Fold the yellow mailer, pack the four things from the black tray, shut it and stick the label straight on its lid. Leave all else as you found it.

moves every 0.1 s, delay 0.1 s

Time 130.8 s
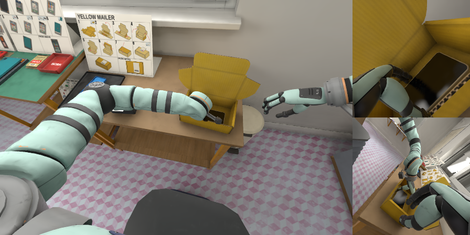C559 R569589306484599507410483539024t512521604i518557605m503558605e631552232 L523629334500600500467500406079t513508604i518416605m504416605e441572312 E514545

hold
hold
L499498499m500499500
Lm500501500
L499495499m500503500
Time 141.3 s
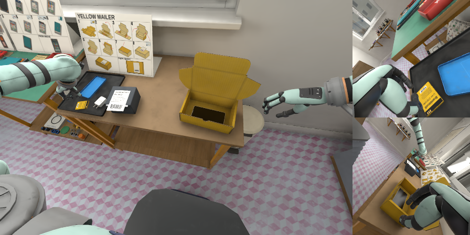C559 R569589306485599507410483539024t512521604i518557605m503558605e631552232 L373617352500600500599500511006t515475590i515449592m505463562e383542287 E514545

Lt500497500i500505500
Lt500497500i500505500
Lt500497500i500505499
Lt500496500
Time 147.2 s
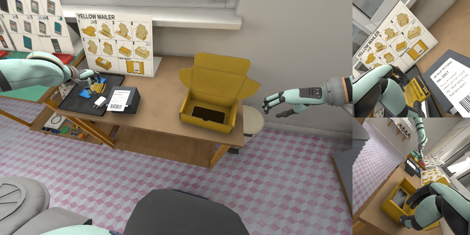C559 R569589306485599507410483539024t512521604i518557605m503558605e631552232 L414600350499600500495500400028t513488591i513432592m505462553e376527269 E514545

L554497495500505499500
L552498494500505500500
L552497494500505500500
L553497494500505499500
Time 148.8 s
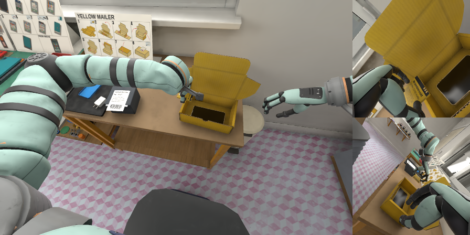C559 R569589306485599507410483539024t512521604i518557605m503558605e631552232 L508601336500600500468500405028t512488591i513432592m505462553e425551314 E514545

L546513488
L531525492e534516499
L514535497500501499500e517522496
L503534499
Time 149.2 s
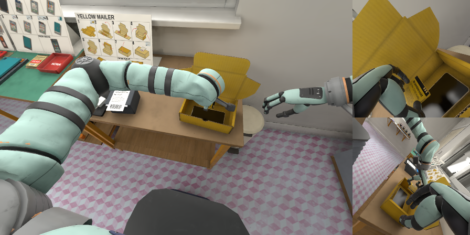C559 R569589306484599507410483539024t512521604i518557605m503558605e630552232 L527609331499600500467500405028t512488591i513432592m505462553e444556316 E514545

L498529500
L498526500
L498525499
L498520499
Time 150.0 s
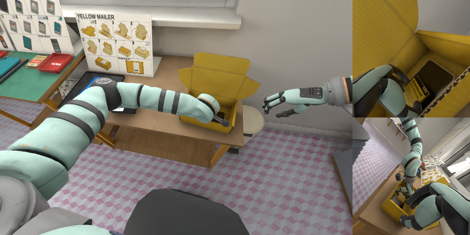C559 R569589306484599507410483539024t512521604i518557605m503558605e631552232 L528629331500600500466500406028t512488591i513432591m505462553e446569313 E514545

hold
Lt501495499i501505499
Lt500500501i500500501
Lt499501500i500499500
L498500499500499501500t499502500i500498500
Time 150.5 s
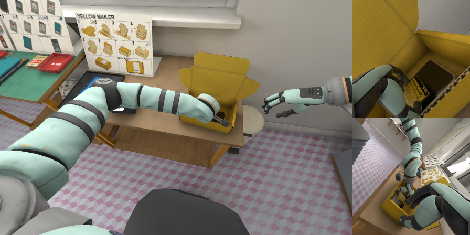C559 R569589306484599507410483539024t512521604i518557605m503558605e631552232 L528629331500600500466500406029t512488591i513432591m505462553e446569313 E514545

Lt500503501i500497502
L499499499500500500500t501504502i500497503
Lt500506505i500495506m500501503
Li500494506m500501506
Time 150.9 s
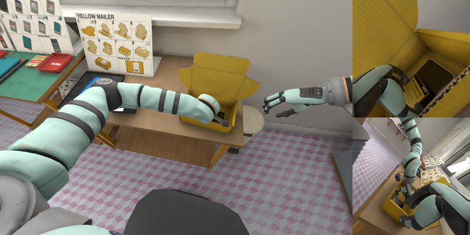C559 R569589306484599507410483539024t512521604i518557605m503558605e631552232 L528629331500600500467500406034t512492593i513429593m505462553e447570312 E514545

Lt500504503i500494505m500501506
Lt501503502i500494503m500500505
Li500494502m500500504
Lt500500501i500493502
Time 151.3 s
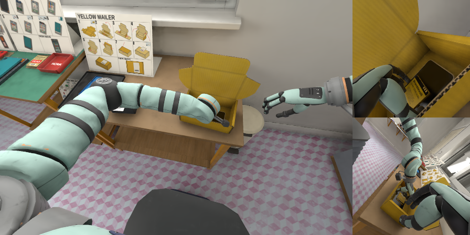C558 R569589307484599507410483539024t512521604i518557605m503558605e631552232 L528628331500600501467501406038t513497597i513428598m505463560e447569313 E514545

Lt500499500
Li500492501
L498491500
L498470499e498480506
L496455498i500501498
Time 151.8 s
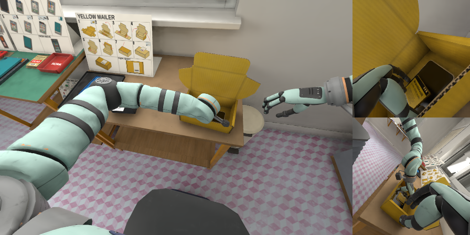C559 R569589307484599507410483539024t512521604i518557605m503558605e631552232 L528627331500600501467501406041t513496597i513422599m505463562e446569313 E514545

L490455496i500505498
L490467496
L494485498
hold
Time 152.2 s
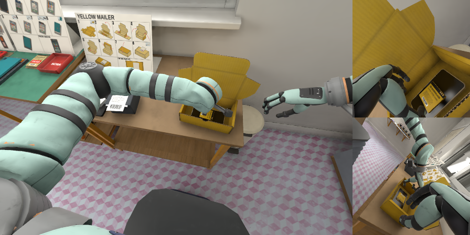C559 R569589306484599507410483539024t512521604i518557605m503558605e631552232 L525611330500600501467501406039t513496597i513424598m505463562e443558316 E514545

L499498500
hold
L499498499i500500501m500500501
Lt500503503i501496504m500499510
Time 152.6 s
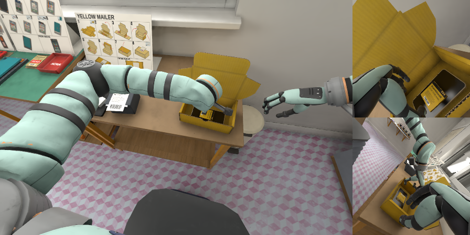C559 R569589306484599507410483539024t512521604i518557605m503558605e631552232 L525610330500600500467500406039t513496597i513425597m505463562e443558316 E514545

Lt502509506i503491507m499492527
Lt502512506i504489506m498468539
Lt502511504i504492503m499450532
Lt500507501i503496500m500461517
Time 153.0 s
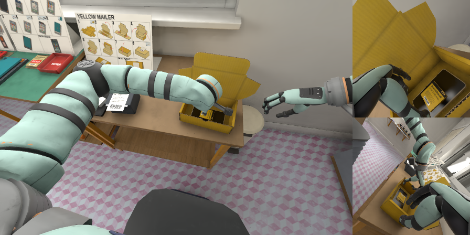C559 R569589306484599507410483539024t512521604i518557605m503558605e631552232 L525610330500600500467500406056t514504602i515415604m504456589e443558316 E514545

Lt498503500m500476502
Lm500489500
hold
L492489501500499500500m500496500
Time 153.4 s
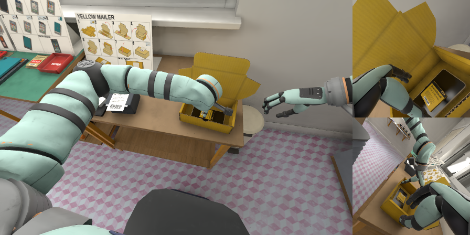C559 R569589306484599507410483539024t512521604i518557605m503558605e631552232 L525610330500600500467500406081t513511603i518413605m504414605e443558316 E514545

L479472505500496500500
L466468508500492500500
L456478510500489500500
L450488511500487500500
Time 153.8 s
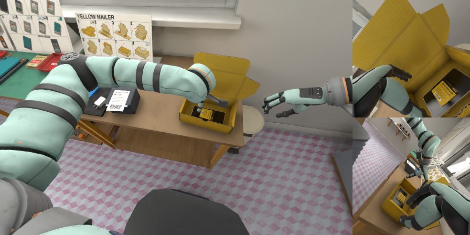C559 R569589306484599507410483539024t512521604i518557605m503558605e631552232 L517601332500600501473500404081t513511603i518413605m503410605e435551316 E514545

L447493512499486500500
L447494512499486501500
L448494512500486501500
L448495512500486501500
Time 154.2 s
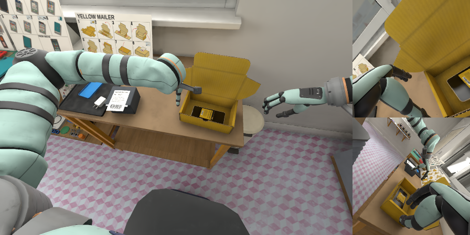C559 R569589306484599507410483539024t512521604i518557605m503558605e631552232 L495597338500600500493500400081t513511603i518413605m503410605e418546312 E514545

L448496514500485501500
L448497515500485500500
L449498516500485500500
L450499516500485501500
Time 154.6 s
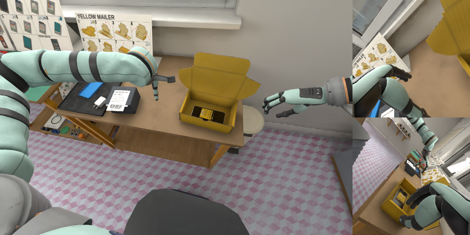C559 R569589306484599507410483539024t512521604i518557605m503558605e631552232 L472596344501600500515500401081t513511603i518413605m503410605e402542305 E514545

L450499517500485501500
L450499517500485501500
L450499517500485500500e485490485
L450499517500485500500e488492487
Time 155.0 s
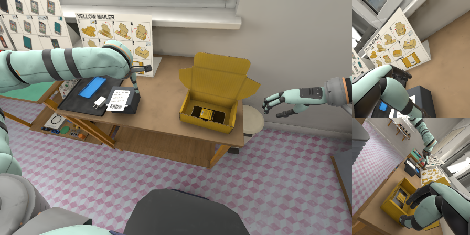C559 R569589306484599507410483539024t512521604i518557605m503558605e631552232 L450596352500600500537500407081t513511603i518413605m503410605e392539296 E514545

L450498517501485501500
L450499517501485501500
L451499517500485500500
L451499516500485500500
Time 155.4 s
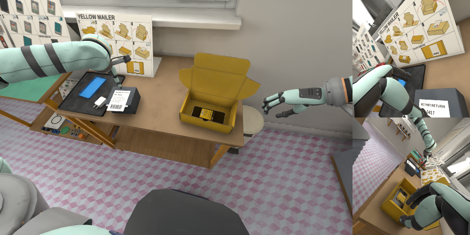C559 R569589306485599507410483539024t512521604i518557605m503558605e631553232 L428597360500600500558500418081t513511603i518413605m503410605e387536290 E514545

L451499516501485501500
L450499517501485501500
L451499517500485501500
L451499517500485501500
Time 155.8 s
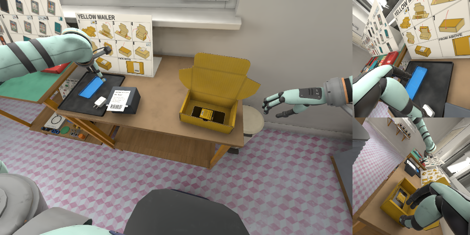C559 R569589306485599507410483539024t512521604i518557605m503558605e631552232 L405597368500600500575499434081t513511603i518413605m503410605e385536288 E514545

L451499517501485501500
L453505516501485501500
L455515514501484501500
L467516509501488501500
